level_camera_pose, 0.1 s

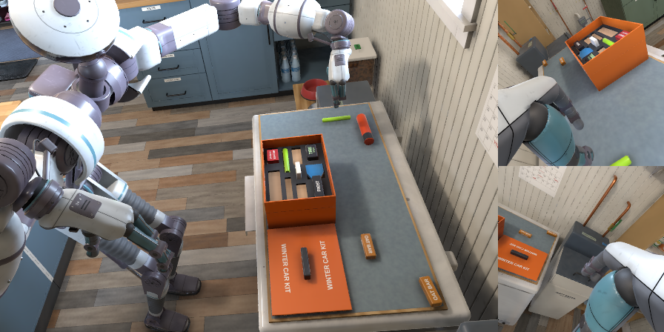R -299 601 427, 0 100 -1, 98 0 -19, 119, tips 21 -14 152, 30 130 154, 6 130 155. L 193 885 1216, -1 100 0, 3 0 100, 17, tips 22 -32 153, 23 -85 155, 9 -54 93. Base. Camera 1018, -9 69 72, 99 13 0
R425650357500600499598500481119t500500500i500500500m500500500 L548721554499600500503500600017t500500500i500500500m500500500 B500500500

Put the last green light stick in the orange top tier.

L550727560499600499493501600017
